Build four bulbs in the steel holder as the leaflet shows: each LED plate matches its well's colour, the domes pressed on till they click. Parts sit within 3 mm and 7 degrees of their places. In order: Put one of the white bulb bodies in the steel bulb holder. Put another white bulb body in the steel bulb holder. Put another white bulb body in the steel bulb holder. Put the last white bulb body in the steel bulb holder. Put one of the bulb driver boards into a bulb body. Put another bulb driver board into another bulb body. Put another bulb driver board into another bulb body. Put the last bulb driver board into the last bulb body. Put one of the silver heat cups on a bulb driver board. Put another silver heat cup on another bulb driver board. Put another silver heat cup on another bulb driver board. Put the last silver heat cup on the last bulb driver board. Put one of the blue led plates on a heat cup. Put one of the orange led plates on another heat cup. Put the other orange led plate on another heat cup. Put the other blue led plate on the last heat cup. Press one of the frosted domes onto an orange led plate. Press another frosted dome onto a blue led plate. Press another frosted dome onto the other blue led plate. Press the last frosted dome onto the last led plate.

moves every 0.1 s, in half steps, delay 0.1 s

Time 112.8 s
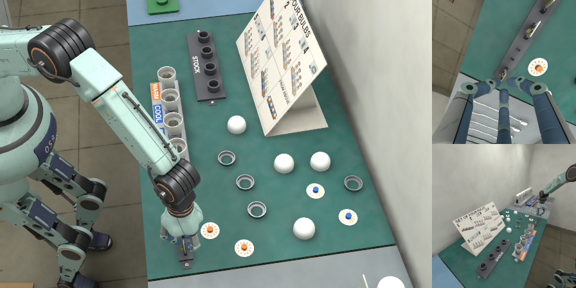C552 R475794412500600500599500516014t500485647i513508646m487508647e419681456

R497504499
hold
hold
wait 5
R500504500
R501510502498500501500
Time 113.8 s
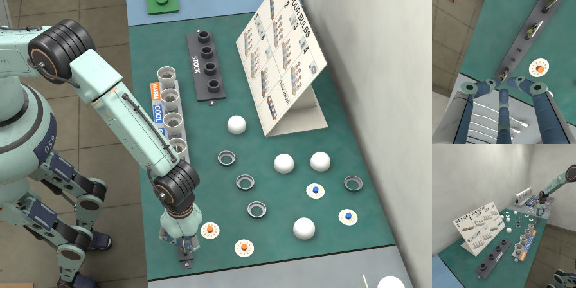C552 R474795412500600500599500516014t500485647i513508646m487508647e419682456

R501520502
R500528500
R500520500
R500506500
hold
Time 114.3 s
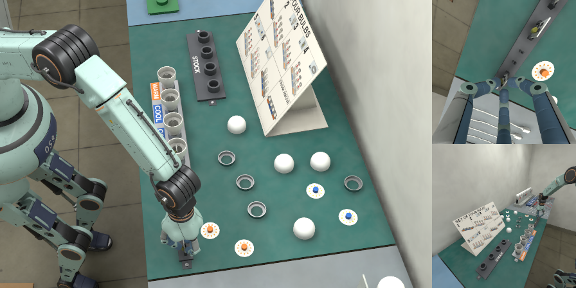C552 R474800412500600500599500516014t500485647i513508646m487508647e420685456

hold
hold
Rt500506500i496498500m504497500
hold
Rt500506500i496498500m505497500
Rt500502499i500499500m502499499
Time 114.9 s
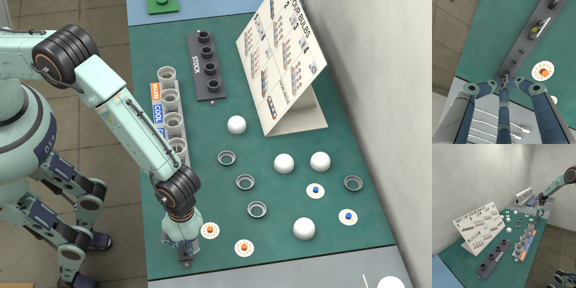C552 R474800412500600500599500516009t500488647i511507647m489506647e420685456

Rt500505497i496497497m506497496
Rt500508495i492495495m509494494
Rt500509495i491494494m509494494
Ri494494496m506494496
hold
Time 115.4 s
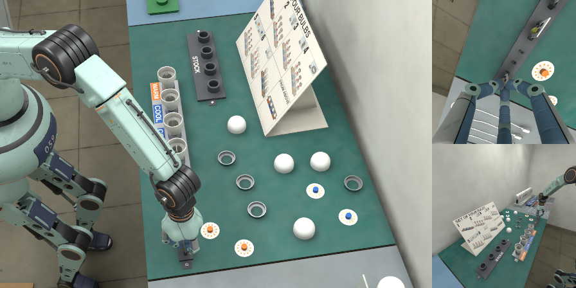C552 R474800412500600500599500516002t500490646i507506645m493506645e420685456

Rt500505498i499496499m502495499
hold
R500492500m501495498
R500474500t500506497
R499456510
R498440529
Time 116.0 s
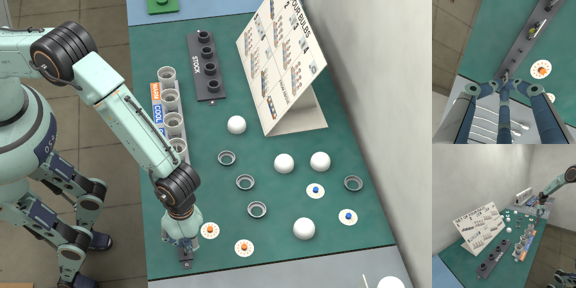C552 R474796413500600500599500516003t500489647i508506645m493505645e420683456

R497432550499500503500i497497498m504497498
R494434569
R491440579502500503500
R490444587502500503500t500507497i496496498m505495497
R491450591t500508496i495495497m506495496
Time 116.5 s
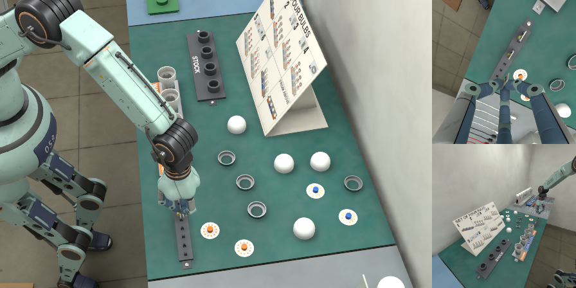C552 R472779430498600499599502516003t500490647i507506645m493506645e414668467

R491456591499500503500i494495496
R490458594500500504500
R491462596m506494496
R491468596502500503500
R490472598
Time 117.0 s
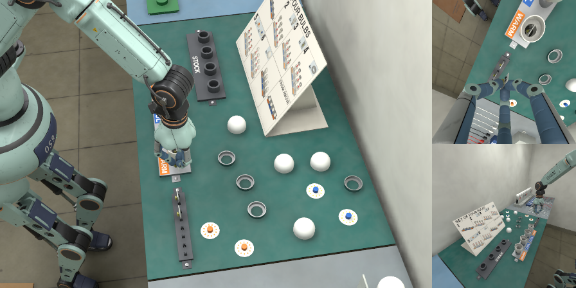C552 R470767456496600499599504516002t500490647i507506645m494506645e407655482

R490476598499500503500
R490482598499500503500
R490490601502500503500t500507497i496496498m505495497
R490500601t500508496i495496497m506495496
R490514598501500502500i495495496
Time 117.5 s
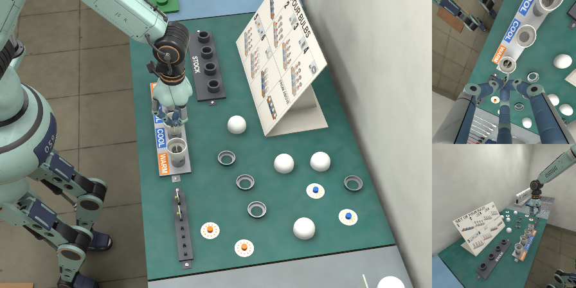C552 R466762484493600498599507515002t500490647i507506645m494506645e401649494

R490532594
R493554578502500503500
R494576552502500503500
R497578530501500502500
R500562512
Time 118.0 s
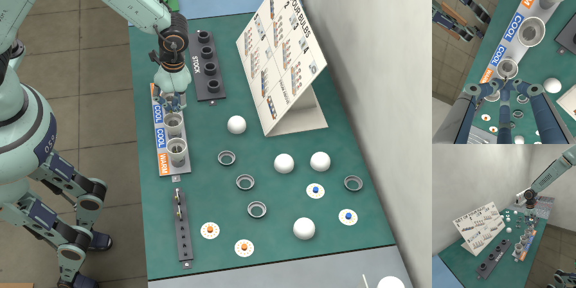C552 R464776504491600498598509516002t500490647i507506644m494506645e406652502

R499540503
Rt500505497i498497498m503496498
R499502498
hold
hold
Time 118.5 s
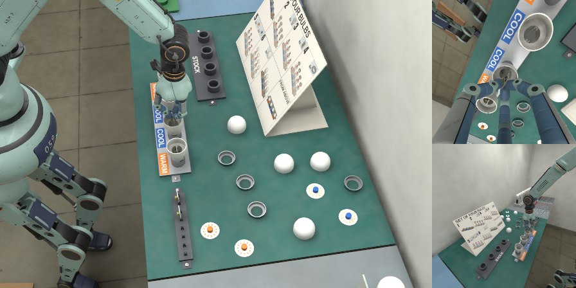C552 R464783505491600498598509516002t500490646i507506644m494506645e412656502

hold
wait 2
R498502501499494503500
R497506502496488505500
R498514501498490504500
R500520500
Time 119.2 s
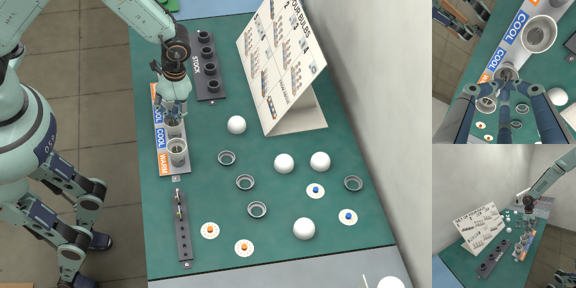C552 R463784505489599496597511521002t500490646i507506644m494506645e412657503

R500518500500500500500
R500514500
hold
hold
hold
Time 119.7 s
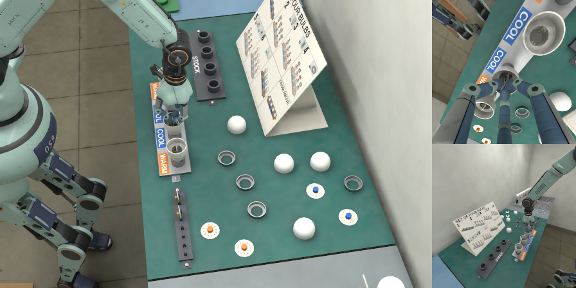C552 R463788505489599496597512521003t500490646i507506644m494506645e415659503

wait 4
Rt500503499i498498499m502498499
Rt500501500i499500500m501500500
Rt500498500i502501500m498501500
Rt500497500i503502500m497502500
Ri501500500m497501500
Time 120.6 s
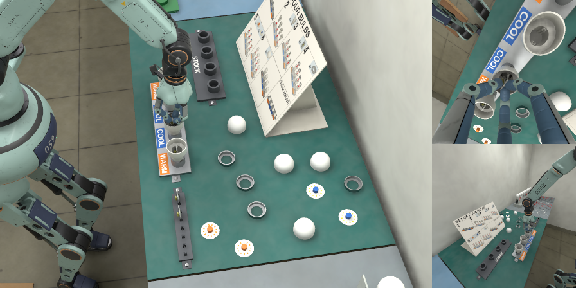C552 R463788505489599496597512521005t500488647i508507645m493507645e415659503

hold
Rt500498500i501500501m497500501
Ri503500501m497500501
R500488500i503501501m497500501
R500466500i503501501
R502454483
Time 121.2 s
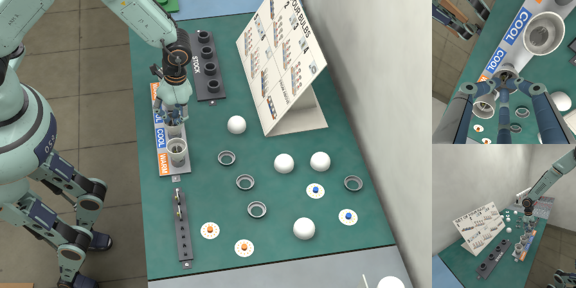C552 R463787505489599496597512521012t500485647i511507646m488507646e414659503

R503460454501502497500
R508474426501504495500
R507492405501502495500
R509504397500502496500m499501500
R510512394500502496500
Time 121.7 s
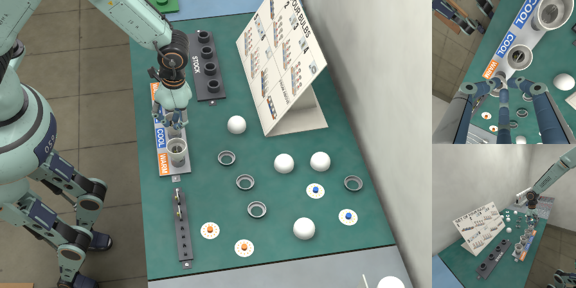C552 R465778490492600498598508520013t500485647i513508646m488507646e409654496

R511516396501502495500
R509520397500504496500
R510524394500504496500
R509528397500502496500
R509532400500502496500
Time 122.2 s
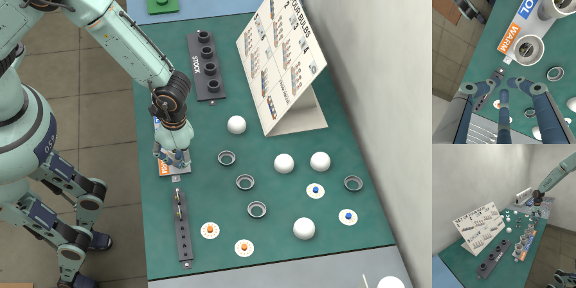C552 R468783461496600499598504517014t500485647i513508646m487508646e413659483

R508538403501502495500
R507540422500502496500
R505538449
R503528473
R501512490499500498500
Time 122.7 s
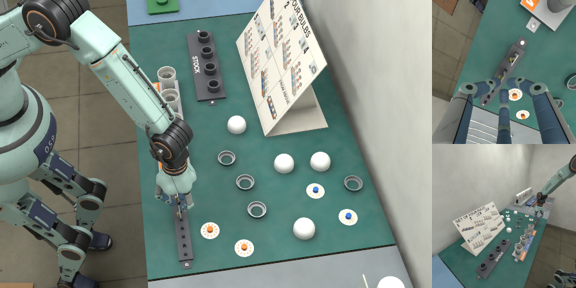C552 R470793438499600500599501516014t500485647i513508646m487508646e417670470

hold
hold
hold
hold
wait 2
R501506502
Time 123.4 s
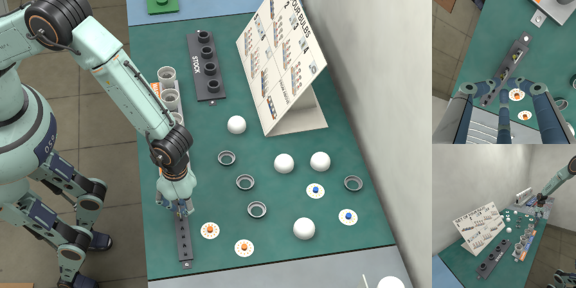C552 R470795437500600500599500516014t500485647i513508646m487508646e418671469

R501514502
R501522502
R500526500
R500520500
hold
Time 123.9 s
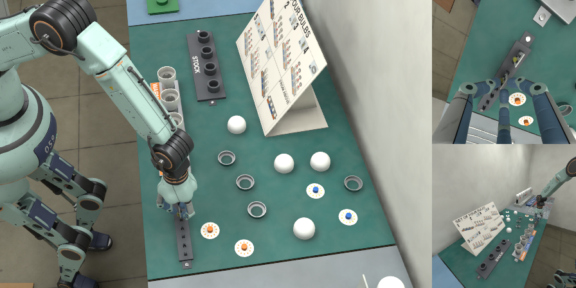C552 R471800437500600500599500516014t500485647i513508646m487508646e420673468

hold
hold
hold
hold
Rt500506499i497498500m504497500
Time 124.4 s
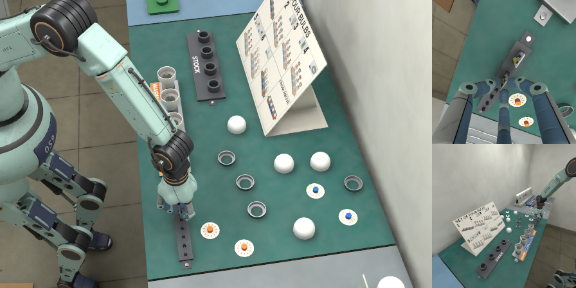C552 R471800437500600500599500516014t500485647i513508646m487508646e420674468

Rt500506499
Rt500505500i497497500
Rt500499500i496497500m500500499
Rt500502499i497498498m504498498
Rt500506497i494496496m508495496
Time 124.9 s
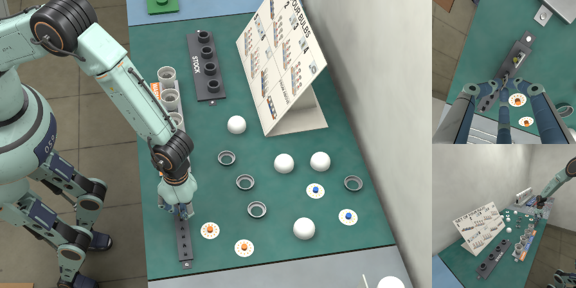C552 R471800437500600500599500516008t500488647i510506647m489506646e420674468

Rt500509496i493496495m509494495
Ri495496497
Ri494495496m506495496
Rt500506497i496496497m505496497
Rt500505498i497497498m503497498
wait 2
R500482500
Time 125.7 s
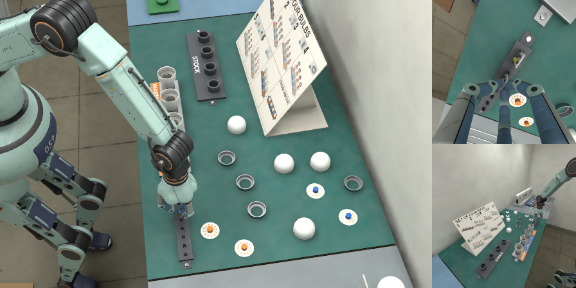C552 R471800437500600500599500516003t500489647i507505645m493505645e420674468

R500460504
R498442524501500502500
R494434550
R491436572499500503500
R491440588
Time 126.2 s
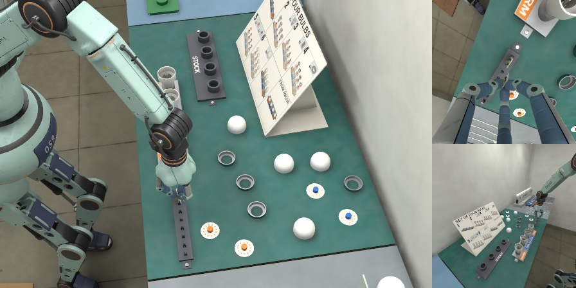C552 R469785447499600500599501516003t500489647i507505645m493505645e414663476

R491446596500500504500t500506497i496496497m505496497
R490450598t500507497i495495497m506495497
R490454598500500504500t500508496i494495496m506495496
R490456601
R490462601502500503500m506495496
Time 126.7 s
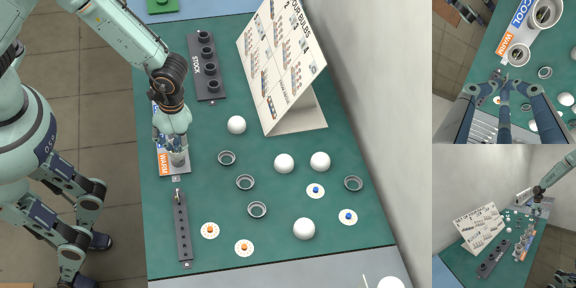C552 R467772472496600499599504515002t500489647i507505645m494505645e407653488

R490464606502500503500
R490470606500500504500
R490476606
R489484608502500503500
R489492608502500503500
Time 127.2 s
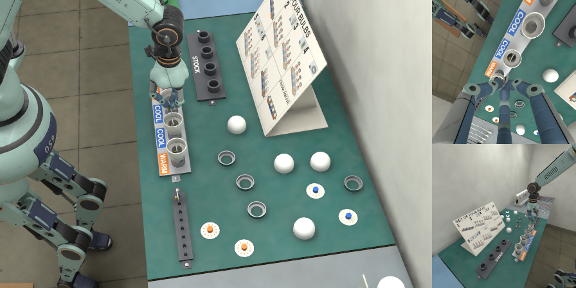C552 R463764501494600499599506515002t500489646i507505645m494505645e400648499

R490510606
R491532600502500503500
R493560578500500504500
R495582554
R497578527
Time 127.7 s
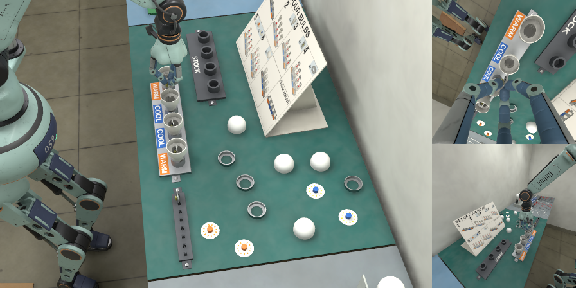C552 R460773527491600498598510515002t500489646i507505645m494505645e404650510

R500558507
R499530498t500506497i496496497m504496497
R499510498t500505497i497497498m503497498
hold
hold
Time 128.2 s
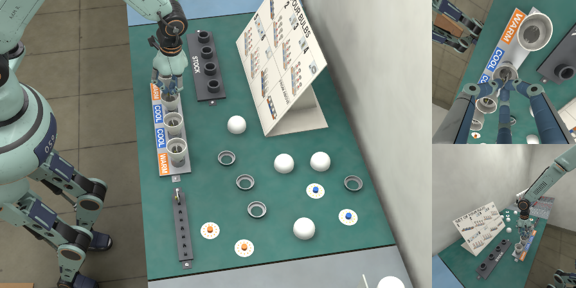C552 R460783529491600498598510515002t500489646i507505645m494505645e411656513

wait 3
R498500501499500503500
R498504501
R498512501
R498520501
R500520500
